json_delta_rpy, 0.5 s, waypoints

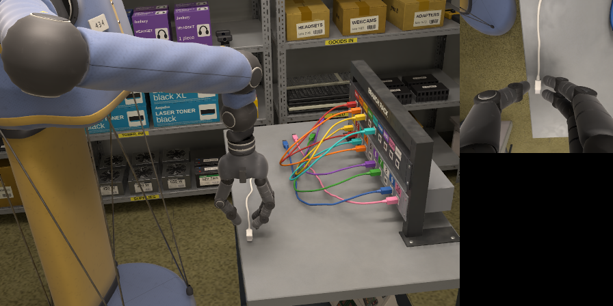R 607 -344 50, 1 -3 -100, 98 22 0, 23, tips 0 -24 177, 15 21 178, -15 22 178. Base. Camera 882 -1335 802, -26 83 -49, 96 25 -7

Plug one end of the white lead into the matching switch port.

{"arm": {"position": {"x": 3.3, "y": 3.3, "z": -30.0}, "rotation": {"roll": 0.1, "pitch": 0.3, "yaw": 1.5}, "thumb": {"thumb_x": 0.0, "thumb_y": -0.5, "thumb_z": 0.2}, "index": {"index_x": 0.0, "index_y": 1.0, "index_z": 1.0}, "middle": {"middle_x": 0.0, "middle_y": 0.0, "middle_z": -0.3}}}
